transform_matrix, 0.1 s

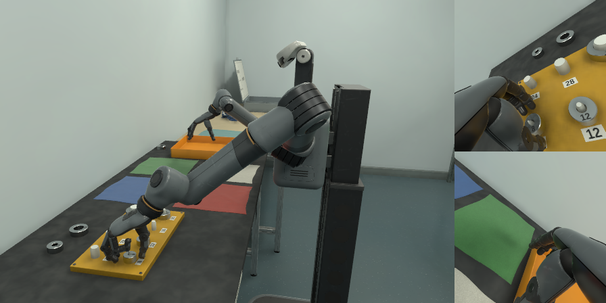R 503 -348 127, 0 0 -100, 100 0 0, 96, tips 17 -13 122, 29 106 123, 6 107 125, -18 107 121. L 465 519 36, 1 0 -100, -95 -31 -1, 46, tips 17 -14 124, 26 -76 125, 6 -76 125, -13 -40 63. Base. Camera 91 1200 523, 17 -94 -28, -98 -18 2
right matrix: 0.000 1.000 0.000 0.503 1.000 0.000 0.000 -0.348 0.000 0.000 -1.000 0.127; gripper: 0.096; thumb: 0.017 -0.013 0.122; index: 0.029 0.106 0.123; middle: 0.006 0.107 0.125; ring: -0.018 0.107 0.121
left matrix: 0.307 -0.952 0.007 0.465 -0.952 -0.307 -0.001 0.519 0.003 -0.007 -1.000 0.036; gripper: 0.046; thumb: 0.017 -0.014 0.124; index: 0.026 -0.076 0.125; middle: 0.006 -0.076 0.125; ring: -0.013 -0.040 0.063
base: 0.000 0.000 0.000

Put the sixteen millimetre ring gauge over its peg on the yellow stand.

left matrix: 0.307 -0.952 0.007 0.464 -0.952 -0.307 -0.001 0.519 0.003 -0.007 -1.000 0.036; gripper: 0.044; thumb: 0.017 -0.016 0.124; index: 0.026 -0.077 0.125; middle: 0.006 -0.077 0.125; ring: -0.013 -0.040 0.066
